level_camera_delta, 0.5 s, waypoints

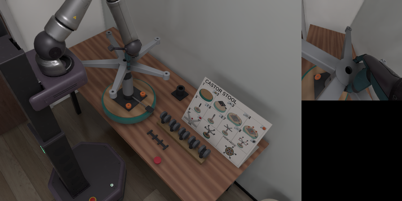R -111 960 1057, -7 100 2, -6 -2 100, 71, tips 16 5 126, 22 86 125, 9 96 126, -10 43 56, -22 42 51. Base. Camera 1307, 1 77 64, 100 -1 0

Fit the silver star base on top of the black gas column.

R498526500500500498485t506556486i500468493m497472496r500499500l500500500
